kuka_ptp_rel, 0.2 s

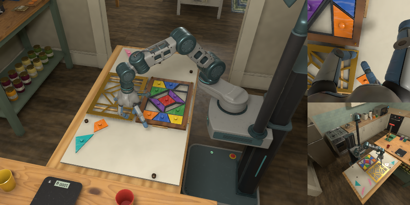R joints 32 -69 36 78 -1 66 -16, 562 191 928, -1 -1 -100, 59 81 -1, 25, tips 0 -22 158, 123 0 138, 0 22 158, -124 0 139. Torso joints 573. Base. Camera 242 1056 1894, 16 -70 -70, -98 -22 0

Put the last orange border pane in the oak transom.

PTP_REL {A1 -7.70, A2 10.33, A3 6.59, A4 -11.37, A5 0.15, A6 4.81, A7 -6.48}
GRIP(25.2)
